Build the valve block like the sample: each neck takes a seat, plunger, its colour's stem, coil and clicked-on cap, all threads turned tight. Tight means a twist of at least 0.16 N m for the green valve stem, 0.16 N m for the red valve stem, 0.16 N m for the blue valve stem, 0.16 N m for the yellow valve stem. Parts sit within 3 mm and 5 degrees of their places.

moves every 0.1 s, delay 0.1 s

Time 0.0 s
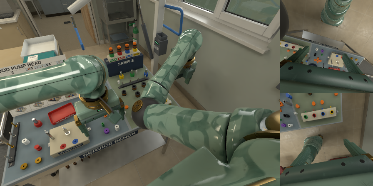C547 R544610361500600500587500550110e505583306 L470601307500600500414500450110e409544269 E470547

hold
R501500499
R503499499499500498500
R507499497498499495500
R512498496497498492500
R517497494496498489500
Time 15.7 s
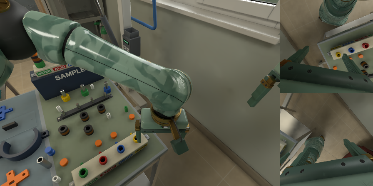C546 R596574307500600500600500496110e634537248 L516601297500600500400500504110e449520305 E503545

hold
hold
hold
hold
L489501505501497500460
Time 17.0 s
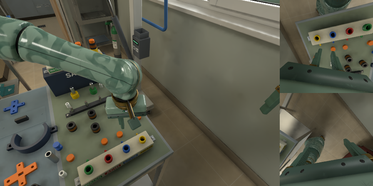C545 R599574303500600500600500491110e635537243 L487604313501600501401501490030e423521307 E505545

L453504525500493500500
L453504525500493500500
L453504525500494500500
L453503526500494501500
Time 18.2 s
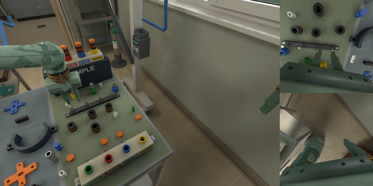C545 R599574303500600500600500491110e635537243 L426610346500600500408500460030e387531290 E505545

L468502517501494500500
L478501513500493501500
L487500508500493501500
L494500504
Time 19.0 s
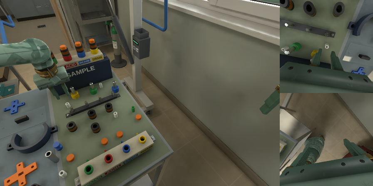C545 R599574303500600500600500491110e635537243 L412611353500600501414500449030e386534289 E505545

L499510499
L498521499
L499528499
L500527499
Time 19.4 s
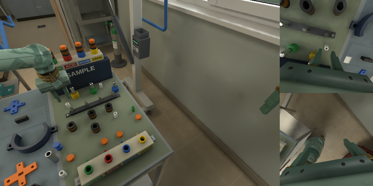C545 R599574303500600500600500492110e635537243 L412617353500600501414500449030e386536290 E505545

L500521500
L500513500
L500506499
hold
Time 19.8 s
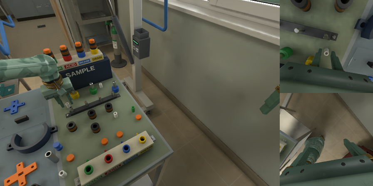C545 R599574303500600500600500492110e635537243 L412625353500600501414500449030e387541291 E505545

hold
L500499500500500500477
hold
hold
hold
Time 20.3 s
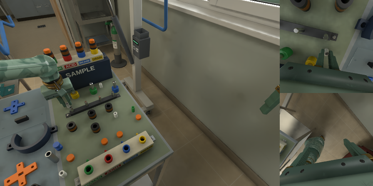C545 R599574303500600500600500491110e635537243 L412625353500600501414500449014e387541291 E505545

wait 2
L500487499
L502474498
L508462493500503500500e495479495
L516459487499506501500
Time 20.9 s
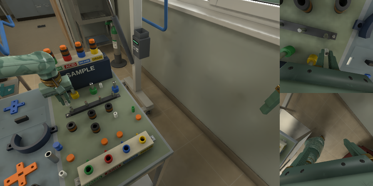C545 R599574303500600500600500491110e635537243 L412620353500600501414500449014e386539290 E505545

L527466478499508500500
L536477472499509500500
L541488468499509500500
L543496467499509500500
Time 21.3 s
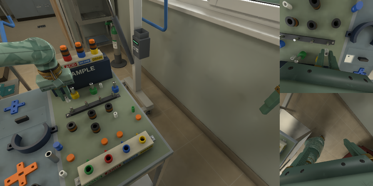C545 R599574303500600500600500491110e635537243 L423606345499600501409500459014e384531287 E505545

L544501467499509500500
L544501467499509500500
L543501467500509500500
L543502467500509499500
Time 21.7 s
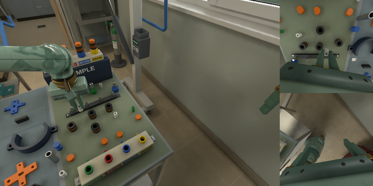C545 R599574303500600500600500491110e635537243 L442605331499600501404499471014e387528290 E505545

L544502467499509499500e524493517
L544502467499509500500
L543502467500509500500
L543502466500509500500
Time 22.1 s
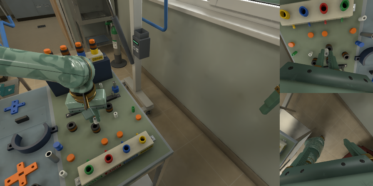C545 R599574303500600500600500491110e635537243 L461606318499600501401499484014e397525297 E505545

L541502468499509500500
L540504469499509499500
L535507473500509499500
L528508479500509499500
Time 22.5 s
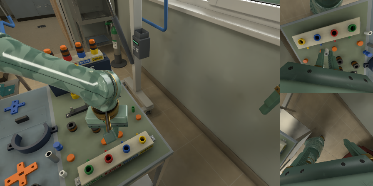C545 R599575303500600500600500491110e635537243 L479608304499600501400499497014e413524305 E505545

L517509488500509499500
L507509495500508500500
L501507498500505500500
hold
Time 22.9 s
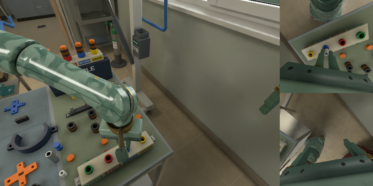C545 R599575303500600500600500492110e635537243 L487612298500600501401500511014e422527308 E505545

hold
L500499500
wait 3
L500500500
L502500501
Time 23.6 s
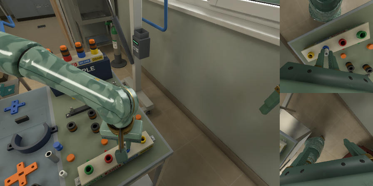C545 R599575303500600500600500491110e635537243 L487612298500600501401500512014e422528308 E505545

L502501501
L501503500
L500505499
L500505499
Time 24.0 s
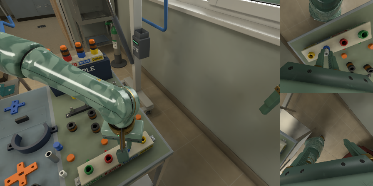C545 R599575303500600500600500491110e635537243 L488613298500600501401500512014e423528308 E505545

L500504500
L500504500
L500504500
L500504500
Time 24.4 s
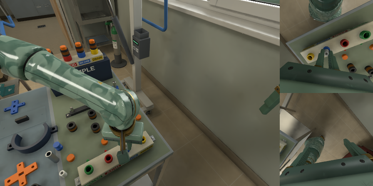C545 R599575303500600500600500491110e635537243 L488615298500600501401500512014e423530309 E505545

L500503499
L500502499
hold
hold
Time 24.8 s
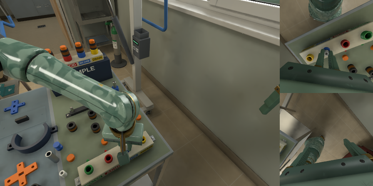C545 R599575303500600500600500491110e635537243 L488617298500600501401500512014e423531309 E505545

hold
L500499500500500500513
hold
hold
hold
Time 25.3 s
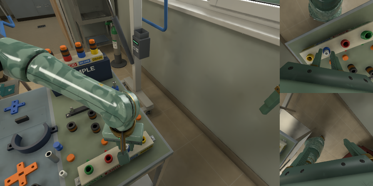C545 R599575303500600500600500491110e635537243 L488617298500600501401500512027e423531309 E505545

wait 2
L498490503500496500500
L496481509500491500503
L491482522500487500500
L486489535500484500500
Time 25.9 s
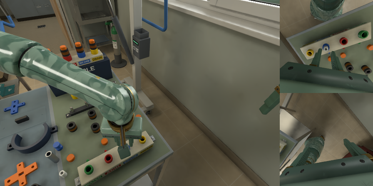C545 R599575303500600500600500491110e635537243 L487612301500600501400500503030e422528308 E505545

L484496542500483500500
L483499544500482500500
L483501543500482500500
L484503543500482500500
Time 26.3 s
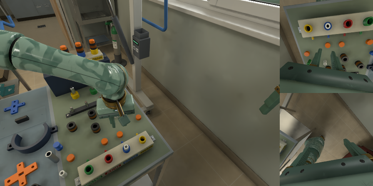C545 R599575303500600500600500491110e635537243 L480610319500600500403500477030e415526306 E505545

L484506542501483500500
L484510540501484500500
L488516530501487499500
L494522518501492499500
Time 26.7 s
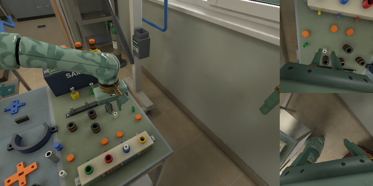C545 R599575303500600500600500491110e635537243 L472614337500600500411500454030e414529306 E505545

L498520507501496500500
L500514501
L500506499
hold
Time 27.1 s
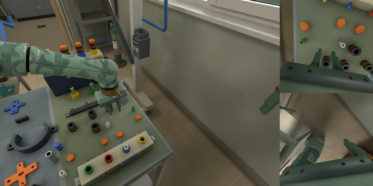C545 R599575303500600500600500491110e635537243 L471621340500600500414500449030e415535307 E505545

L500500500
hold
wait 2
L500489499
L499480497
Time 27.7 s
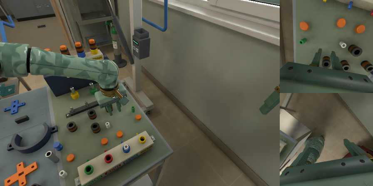C545 R599575303500600500600500491110e635537243 L471622340500600500414500449030e415535307 E505545

L494476487
L488479477
L486487473
L487495475
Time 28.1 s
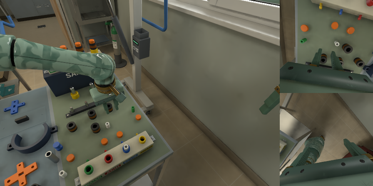C545 R599575303500600500600500492110e635537243 L469613335500600501414501449030e410529304 E505545

L491500481
L495501488
L498500494
hold
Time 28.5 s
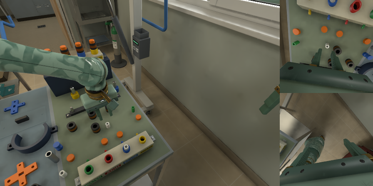C545 R599575303500600500600500491110e635537243 L465612327500600501414501449030e404527301 E505545

hold
hold
hold
L499510499
L499521499
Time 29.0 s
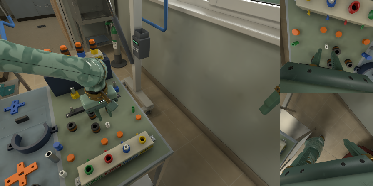C545 R599575303500600500600500491110e635537243 L465612326500600501414501449030e404527301 E505545

L500526500
L500526500
L500520499500500500500
L500513499
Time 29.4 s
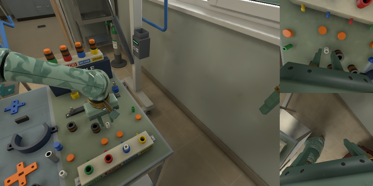C545 R599575303500600500600500491110e635537243 L465623326500600500414500449030e405533303 E505545

L500505500500500500500
hold
L500499500
L500500499500500500477
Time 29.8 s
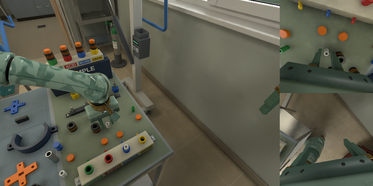C545 R599575303500600500600500491110e635537243 L465626326500600500414500449030e406536303 E505545

hold
hold
L500499500
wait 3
L500489499
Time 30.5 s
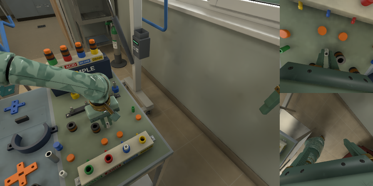C545 R599575303500600500600500491110e635537243 L465625326500600500414500449014e406536303 E505545

L501476499500501500500
L506465496500504500500
L514461491500507500500
L526466485500510500500
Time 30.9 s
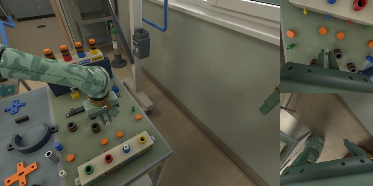C545 R599574303500600500600500491110e635537243 L466617326500600500413500452014e405530303 E505545

L536477480499512501500
L541489477499512501500
L543497477500512500500
L543503476500512499500
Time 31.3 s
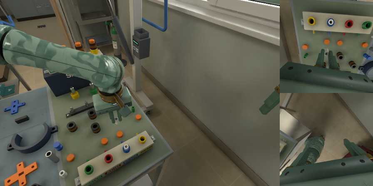C545 R599575303500600500600500491110e635537243 L480606318499600500406499466014e415523305 E505545

L542506477500513499500
L535508481500512499500
L526509486500512499500
L515510492500512499500
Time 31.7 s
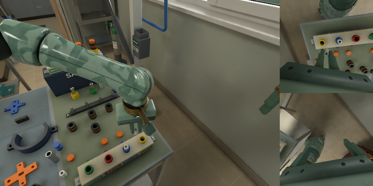C545 R599575303500600500600500491110e635537243 L498608309500600500401500484014e431525309 E505545

L506510496500512500500
hold
L500501500500502500500
hold
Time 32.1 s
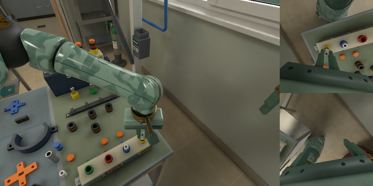C545 R599575303500600500600500492110e635537243 L502612307500600500400500499014e436528310 E505545

hold
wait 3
L500501499
L500502499
L500503499
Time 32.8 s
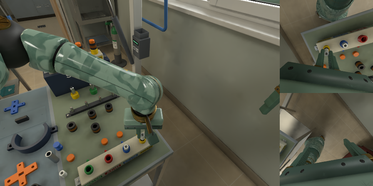C545 R599575303500600500600500491110e635537243 L502612307500600500400500499014e436528310 E505545

L499503499
L499504499
L500504500
L500505500
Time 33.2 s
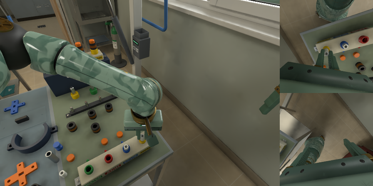C545 R599575303500600500600500491110e635537243 L502614306500600500400500499014e436529310 E505545

L500504500
L500504499
L500504499
L500503500
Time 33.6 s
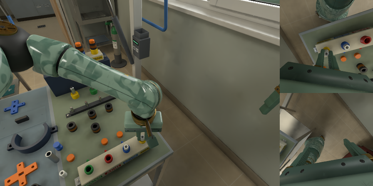C545 R599575303500600500600500491110e635537243 L502616306500600500400500499014e436531310 E505545

L500502500
hold
hold
L499500499500500500513
hold
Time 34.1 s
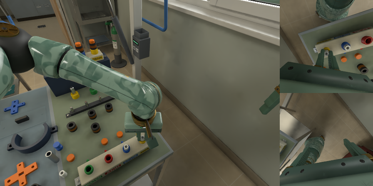C545 R599575303500600500600500491110e635537243 L502617307500600500400500499014e436532310 E505545

hold
L500499500
hold
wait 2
L499490502500498500500
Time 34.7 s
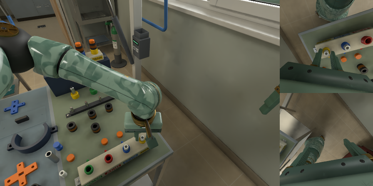C545 R599575303500600500600500491110e635537243 L502617307500600500400500499027e436532310 E505545

L496481507500496500500
L487481520500493500500
L479486534500492500500
L475493542500491500500
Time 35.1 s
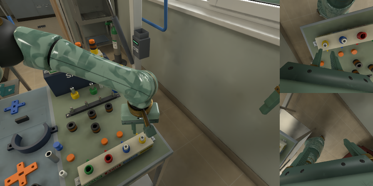C545 R599575303500600500600500492110e635538243 L498610313500600500400500492027e433528310 E505545

L474497544500491500500
L474499543500491500500
L474500544501491500500
L474501543501491500500
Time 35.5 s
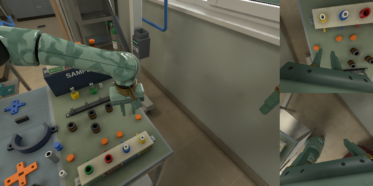C545 R599575303500600500600500491110e635537243 L487609331500600499402500479027e424528309 E505545

L474500544501491500500
L474500544501490500500
L475501543501491500500
L475503543501491500500
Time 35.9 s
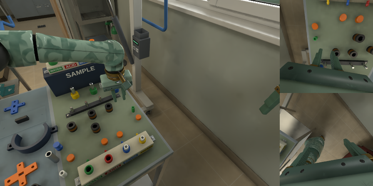C545 R599575303500600500600500491110e635537243 L475610350500600500406500465027e421532308 E505545

L476505541500491500500
L480509535501491500500
L486512526501492501500
L493512514501494501500
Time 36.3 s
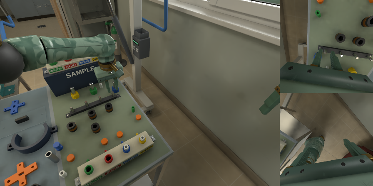C545 R599575303500600500600500491110e635537243 L466613366500600499412500453027e425538309 E505545

L498510505
L500506501
hold
hold
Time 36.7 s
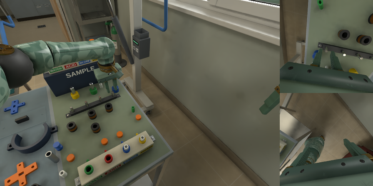C545 R599574303500600500600500491110e635537243 L464617369499600500414499450027e428542310 E505545

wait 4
L500499499
hold
hold
hold
L500508499
L500515499
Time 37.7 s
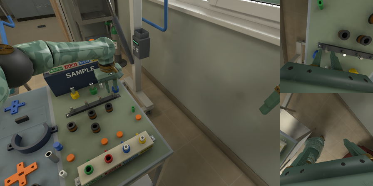C545 R599575303500600500600500491110e635537243 L464617369499600500414499450027e427542310 E505545

L500515499
L499510500
L500505500
L500501500
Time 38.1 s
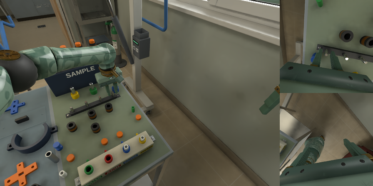C545 R599575303500600500600500491110e635537243 L464623368499600500414499450027e428545310 E505545

hold
L500499499500500500473
L500499499
hold
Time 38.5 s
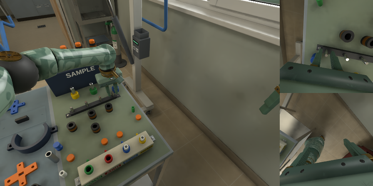C545 R599575303500600500600500491110e635537243 L464623368499600500414499450019e429545310 E505545

hold
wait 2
L500487500
L501473498500501500500
L505462489500504500500
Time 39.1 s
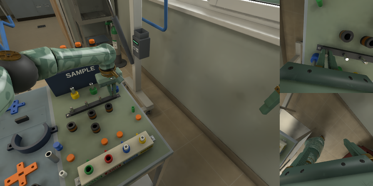C545 R599575303500600500600500491110e635537243 L464621368499600500414499450011e428544310 E505545

L511459479500507500500
L518466467499508500500e486470496
L523478458499509500500
L526489453499509500500
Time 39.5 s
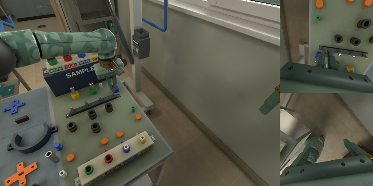C545 R599574303500600500600500491110e635537243 L469606361500600501410500457011e422533309 E505545

L528495451499509500500
L528499451499508500500
L529500451499508500500
L528500452499509500500
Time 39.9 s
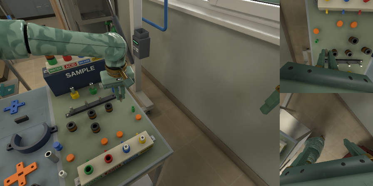C545 R599574303500600500600500491110e635537243 L481602341500600501405500469011e420526307 E505545

L528500451499509500500
L528500451499509500500
L528502453499509500500
L524504460499508500500
